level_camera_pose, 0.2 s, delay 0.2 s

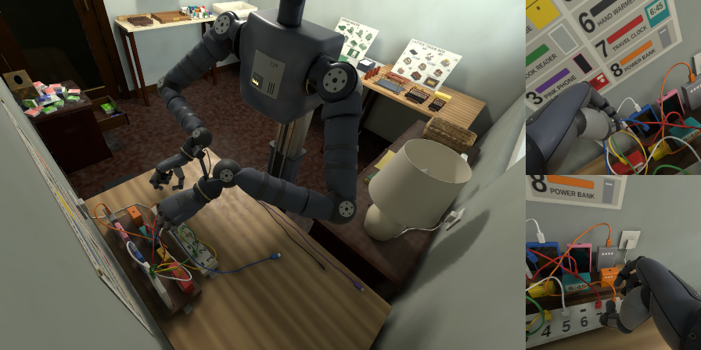R -251 705 561, -4 87 -49, -97 -16 -19, 15, tips 18 25 106, 17 68 108, 6 44 74, -10 40 66, -21 39 60. L -190 601 366, -36 93 -10, 74 35 58, 0, tips 15 -38 125, 16 -54 126, 6 -45 63, -10 -43 56, -22 -42 51. Base. Camera 856, 9 72 69, 99 -12 0
R437676390496587451403484481015t500500500i500500500m500500500r500500500l500500500 L452650341464593490574535558000t500500500i500500500m500500500r500500500l500500500 B500500500

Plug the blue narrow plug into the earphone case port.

R437676390496587451403484481016l501500499 L461645350457590497571536561000t501486495i502513495m500501501
